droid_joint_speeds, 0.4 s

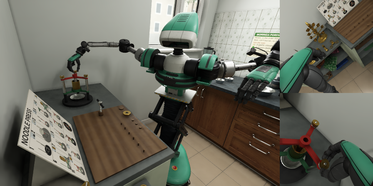R joints 43 111 -46 69 126 -54 -29, 374 -721 233, 0 0 -100, 98 -21 0, 22, tips 14 28 124, 24 64 125, 6 65 125, -10 41 57, -22 41 51. L joints 79 123 -48 121 128 -72 -25, 322 411 321, 1 0 -100, -87 50 -1, 96, tips 15 12 123, 21 -106 124, 4 -106 125, -13 -107 122, -28 -104 102. Torso joints 231. Base. Camera 1003 339 539, -77 -51 -39, -57 82 5

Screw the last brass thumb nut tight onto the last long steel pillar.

[-0.40, 0.33, 0.03, 0.38, -0.31, 0.41, 1.21, 0.92, 0.000, 0.000, 0.000, 0.000, 0.000, 0.000, 0.000, 0.000, 0.000, 0.002, 0.003, -0.002, 0.000, 0.000, 0.000, 0.00, 0.00, 0.00, 0.00, 0.00, 0.00, 0.00, 0.00, 0.000, 0.000, 0.000, 0.000, 0.000, 0.000, 0.000, 0.000, 0.000, 0.000, 0.000, 0.000, 0.000, 0.000, 0.000, 0.000, 0.000, 0.000, 0.000]
